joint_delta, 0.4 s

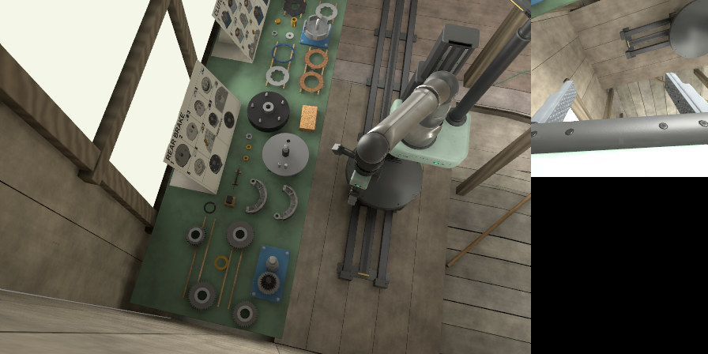R joints 29 19 -3 60 5 99 70, 488 -250 1187, 7 5 -100, -98 19 -6, 110. Torso joints 405. Base. Camera 961 -403 2363, -34 -10 -93, -24 97 -2

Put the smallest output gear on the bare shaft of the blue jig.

R499500500500500500501500 B622502496
